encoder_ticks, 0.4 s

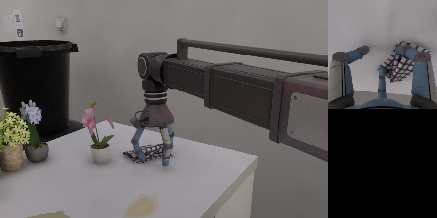R joints -19 146 146 1 -95 4, 720 230 997, -9 -2 -100, 96 26 -9, 68, tips 0 -42 147, 36 20 146, -37 21 146. Torso joints 761. Camera -77 369 1367, 94 -18 -28, -19 -98 0
1836,146,146,2055,965,2089,68,0,-42,147,36,20,146,-37,21,146,761

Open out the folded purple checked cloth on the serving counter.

1845,137,137,2049,955,2050,70,0,-42,146,38,22,148,-37,22,147,761
